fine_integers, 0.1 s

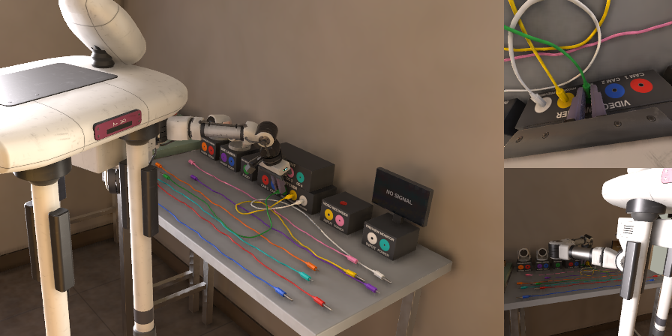R 780 -187 897, 34 -12 -93, 34 94 0, 12. Base. Camera -817 -965 1729, 80 45 -40, 51 -86 6
77981,-18651,89697,4808,27398,-846,1163,0,0,0

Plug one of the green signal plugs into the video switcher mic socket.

78088,-18681,89795,4780,27292,-883,2563,19,-10,-3
